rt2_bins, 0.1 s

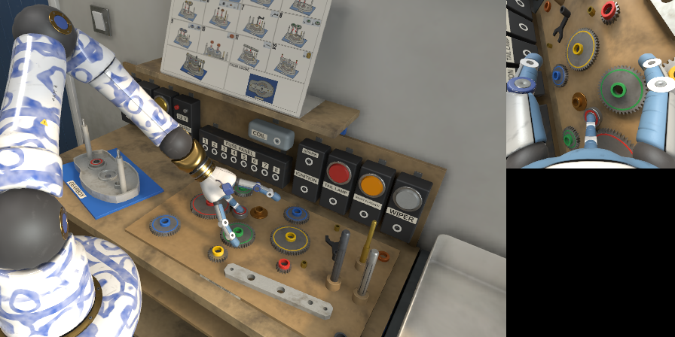R 514 -91 66, 29 -66 -70, -43 57 -71, 142, tips 0 -82 147, 71 41 146, -71 42 146. Base. Camera -122 -467 685, 72 43 -55, 54 -84 7

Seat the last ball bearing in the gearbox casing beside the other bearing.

0 125 126 128 128 128 128 0 128 128 128 128 128 128 127 127 128 128 128 128
